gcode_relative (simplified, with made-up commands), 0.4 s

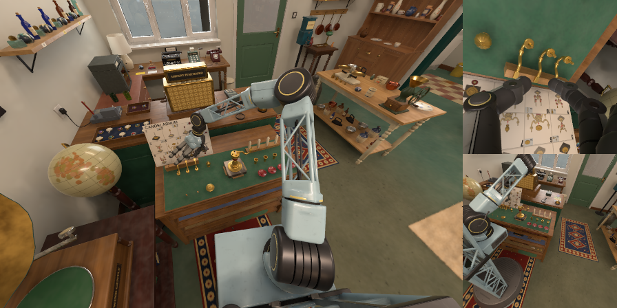R 680 350 172, -5 34 -94, -54 78 31, 25, tips 0 -25 175, 30 125 157, 0 23 178, -30 125 157. Base. Head -8 49. Camera 18 193 910, 65 -9 -75, -14 -99 0

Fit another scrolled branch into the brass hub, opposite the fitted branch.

G91 G1 X4.6 Y78.4 Z-29.2 A0.7 B-1.3 C-16.9 S25.1
